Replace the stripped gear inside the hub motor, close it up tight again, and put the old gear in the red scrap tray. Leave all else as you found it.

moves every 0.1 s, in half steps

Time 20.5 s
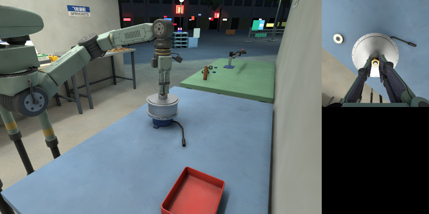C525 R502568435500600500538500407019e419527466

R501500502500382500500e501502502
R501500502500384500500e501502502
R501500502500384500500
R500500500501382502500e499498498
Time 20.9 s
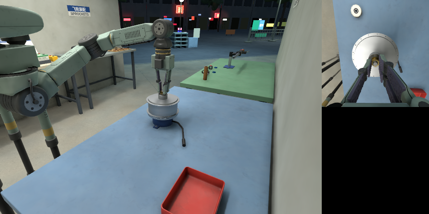C525 R502568435500600500594500466019e419527466

R498500501501380502500e500500500
R498500501500384500500e500502500
R498500501501384502500e502502499
R498500501501384502500
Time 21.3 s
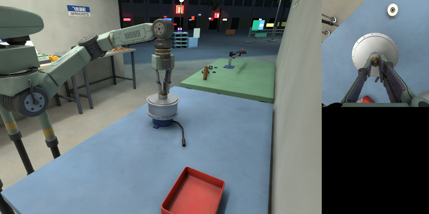C525 R502568435500600500588500547019e419527466

R498500501500406500500e500498500
R498500501500452500500
hold
hold
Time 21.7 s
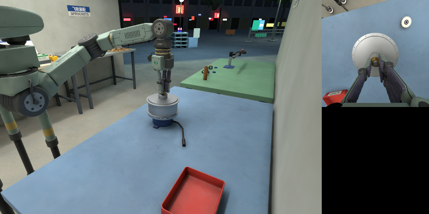C525 R502568435501600500569500572019e419527466

R498500501500500503510
hold
hold
hold
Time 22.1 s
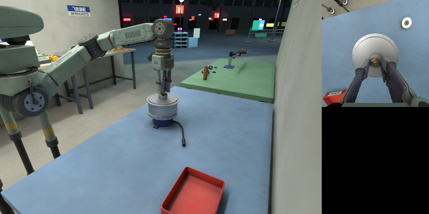C525 R502568436499600500569501572029e419527466

R500500500500506500500
R500500500499526498500
R500500500499552498500
R500500500500584500500
